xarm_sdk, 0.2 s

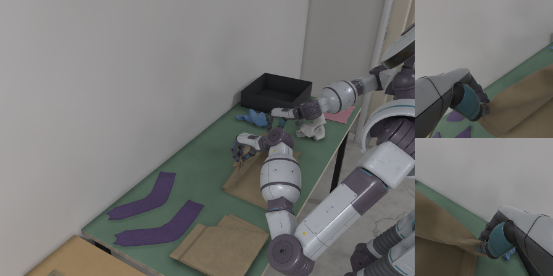R 657 -273 938, 37 -4 -93, 92 -9 38, 0, tips 22 44 154, 30 64 155, 8 64 155. L 638 116 1002, 38 -3 -92, -92 8 -38, 0, tips 23 -44 154, 30 -62 155, 5 -56 152. Base. Camera 44 1294 1905, 46 -72 -52, -85 -53 -2
right.set_servo_cartesian([657.0, -273.2, 938.1, 157.9, 0.2, 84.2])
right.set_gripper_position(0)
right.move_thumb(21.7, 43.6, 153.9)
right.move_index(29.6, 63.6, 155.2)
right.move_middle(7.5, 63.6, 154.7)
left.set_servo_cartesian([638.0, 116.1, 1002.2, -157.6, 0.0, -95.0])
left.set_gripper_position(0)
left.move_thumb(22.7, -43.9, 153.7)
left.move_index(30.3, -62.1, 154.8)
left.move_middle(4.6, -56.1, 152.0)
base.move(0.0, 0.0, 0.0)

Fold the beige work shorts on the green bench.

right.set_servo_cartesian([644.7, -273.0, 930.5, 154.9, 0.5, 84.2])
right.move_thumb(25.9, 82.9, 136.3)
right.move_index(28.3, 36.7, 142.3)
right.move_middle(7.0, 51.8, 148.0)
left.set_servo_cartesian([613.7, 117.9, 985.5, -154.6, -0.1, -95.0])
left.move_thumb(25.7, -81.9, 137.4)
left.move_index(28.2, -37.6, 142.5)
left.move_middle(6.5, -49.9, 148.4)
base.move(-0.1, 0.1, 0.0)
